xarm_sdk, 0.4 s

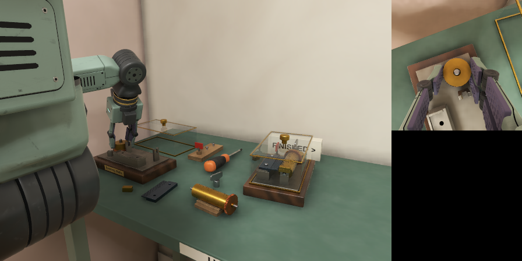R 682 310 883, 22 41 -88, 88 -47 0, 40. Base. Camera 80 -282 1143, 84 47 -28, 48 -88 -3
arm.set_servo_cartesian([682.1, 309.6, 883.4, -179.8, -28.0, 61.8])
arm.set_gripper_position(286)
base.move(0.0, 0.0, 0.0)

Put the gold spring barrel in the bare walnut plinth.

arm.set_servo_cartesian([682.3, 309.6, 878.5, -179.9, -28.0, 61.8])
arm.set_gripper_position(220)
